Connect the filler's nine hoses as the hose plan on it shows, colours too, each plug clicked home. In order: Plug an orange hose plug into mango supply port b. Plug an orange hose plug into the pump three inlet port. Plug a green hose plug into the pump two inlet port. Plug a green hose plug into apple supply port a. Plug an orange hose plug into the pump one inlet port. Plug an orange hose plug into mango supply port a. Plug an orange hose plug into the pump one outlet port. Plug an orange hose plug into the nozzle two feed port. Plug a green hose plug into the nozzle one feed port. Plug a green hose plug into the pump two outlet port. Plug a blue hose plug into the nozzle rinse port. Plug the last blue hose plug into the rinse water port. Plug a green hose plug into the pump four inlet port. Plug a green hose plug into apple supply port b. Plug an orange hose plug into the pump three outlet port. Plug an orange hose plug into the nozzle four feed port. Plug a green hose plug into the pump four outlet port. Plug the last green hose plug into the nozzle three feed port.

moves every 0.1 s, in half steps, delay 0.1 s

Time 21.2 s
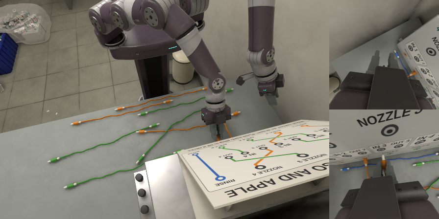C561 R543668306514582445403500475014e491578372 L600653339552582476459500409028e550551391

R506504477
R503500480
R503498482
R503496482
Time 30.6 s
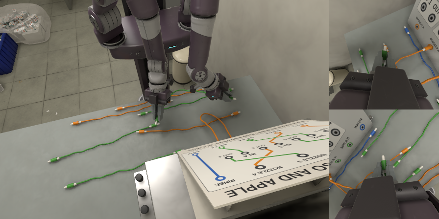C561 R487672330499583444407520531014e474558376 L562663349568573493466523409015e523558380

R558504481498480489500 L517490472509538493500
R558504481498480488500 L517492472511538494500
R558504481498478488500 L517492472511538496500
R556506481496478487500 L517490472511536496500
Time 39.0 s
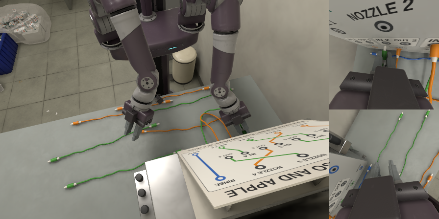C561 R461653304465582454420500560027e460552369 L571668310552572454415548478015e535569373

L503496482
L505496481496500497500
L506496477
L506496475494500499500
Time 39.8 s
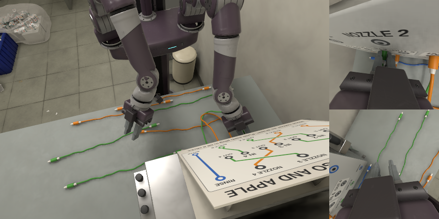C561 R461653305466582454420500560027e460552369 L572668305552572454415548478015e536572371

L505490481498502498500
L504490487
L503492492
L500494498
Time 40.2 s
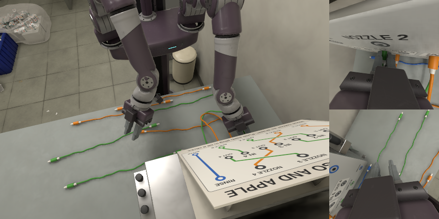C561 R461653304465582454420500560027e460552369 L572668305552573455415548479015e536571372

L499496504
hold
L499496504
hold
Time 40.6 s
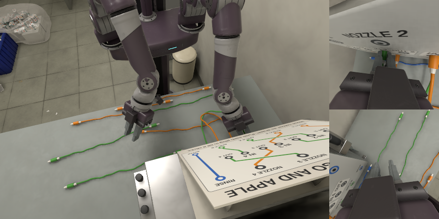C561 R461653304465582454420500560027e460552369 L572668305552572454415548479015e535571372

hold
L499496504498500500510
hold
hold
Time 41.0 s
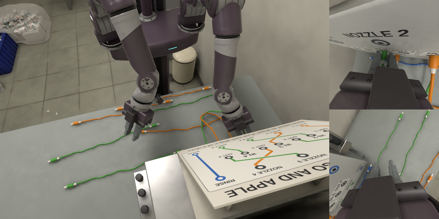C561 R461653304465582454420500560027e460552369 L572668305552571453415548478025e536571372

hold
R500500502500502500500
R500508510500508500500 L498496502
R501518520500518500500 L493492507
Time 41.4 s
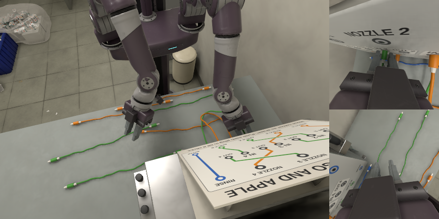C561 R461654305464582455422500562027e461552369 L572668305552571453415548478025e535571372

R501528533500526500500 L483476517500496502500
R502534539500532500500 L473460528497490504503
R501538545500536500500 L462446544495484507500
R501540545500538500500 L457444560492478511500
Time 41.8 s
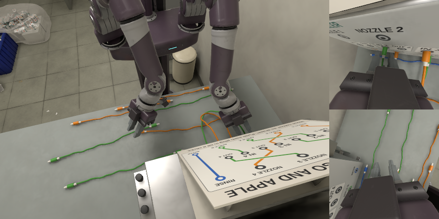C561 R462661312455582464437500578027e466557367 L567661311553572455415545472028e532563377

R501540543500538500500 L470460568490470512500
R503540543500536500500 L486482569489466514500
R505540543500536498500 L497496568489466516500
R505544541500536498500 L499500569487466516500
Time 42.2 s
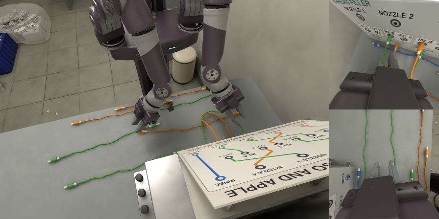C561 R462669321447582477460500592027e471563364 L563656324555574461419533451028e528555384

R503556533500534500500 L498500571487464514500
R500568524500532500500 L496498570489464514500
R498566514500524498500 L495498568489466516500
R497554506500516498500 L497500568489466516500
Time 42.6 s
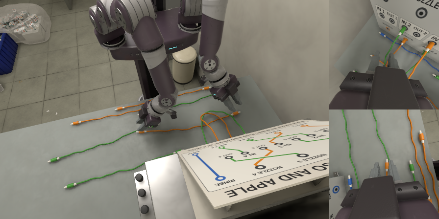C561 R463682326443582489482500598027e476575359 L562655338555577467431520430028e528550389

R498530502 L496500570489466516500
L497504566487466516500
L497526556489466514500
L497550540492470513500
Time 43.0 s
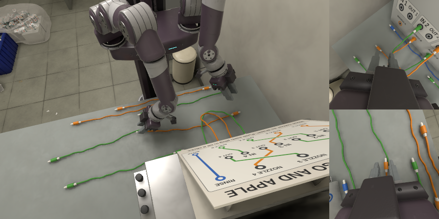C561 R462686326443582491485500599027e476578358 L562658351554580473448506415028e528548393

L498560522492478511500
L498554510495484507500
R500498502 L497532504
hold
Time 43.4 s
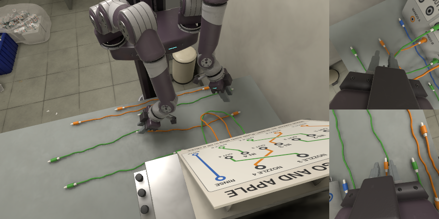C561 R462686325443582491485500599027e476578358 L562668353553582477459500409028e529555387

hold
hold
hold
hold
hold
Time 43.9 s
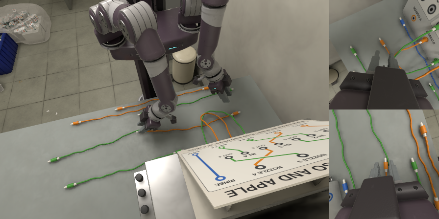C561 R462686326443582491484500599027e476578358 L561668353552582477459500409028e529555387

R498510502500508500496
R496522501500514502500
R494530501500514502500
R496528501500512500500
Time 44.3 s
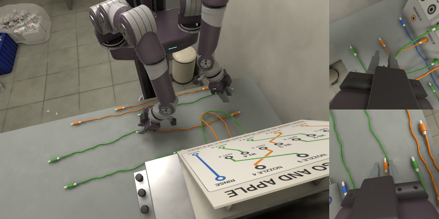C561 R462689326442581495491500600027e476583356 L561668353552582477459500409028e529555387

R496522499
R498518498500502500500
R499510492
R502506488
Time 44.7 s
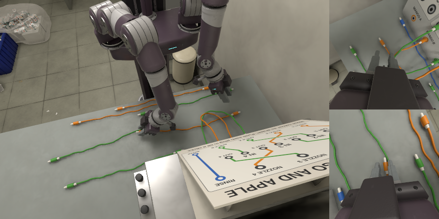C561 R462694325441581497495500600023e477587354 L561668353552582477459500409028e529555387

R506508491
R507512497
hold
R504506501498500498476
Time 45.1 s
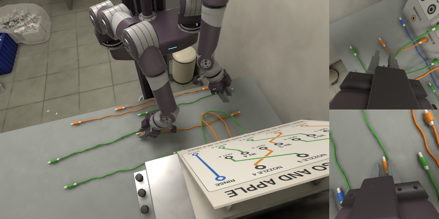C561 R462695323441581498495499600023e477589353 L561668353552582477459500409028e529555387

hold
hold
hold
hold
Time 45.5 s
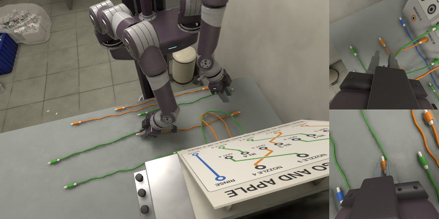C561 R463695324441581498495499600014e477589354 L561668353552582477459500409028e529556387

hold
hold
hold
L500498500
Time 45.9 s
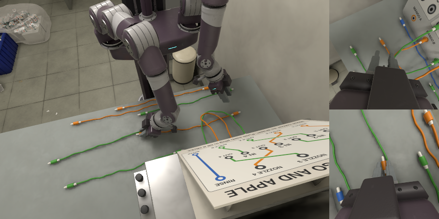C561 R463695324441581498495499600014e477589353 L561668353552582477459500409028e529556387

hold
hold
hold
R498488502
R491474503 L496500499500498500500
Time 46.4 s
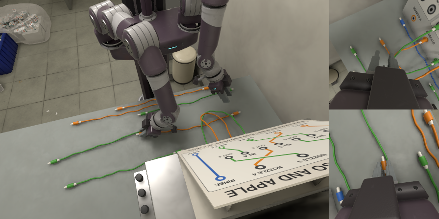C561 R463695324442581497495500600014e477588354 L562668353552582477459500409028e529556387

R464472498 L479500494498492500500
R432480495 L453502488498484500500
R408490491 L427504477500476500500
R399496487 L408506470500470500500
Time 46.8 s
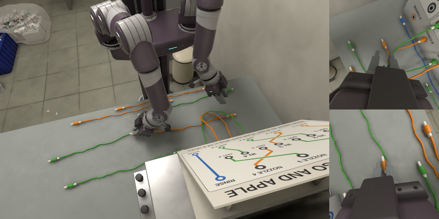C561 R451691322442582497495500600014e469582352 L553669350555582482469500405028e522557384

R395498484500500502500 L400510469500468500500
R397498485 L398512469500466500500
R397498487 L398512469500466500500
R397498487 L399510471500466502500
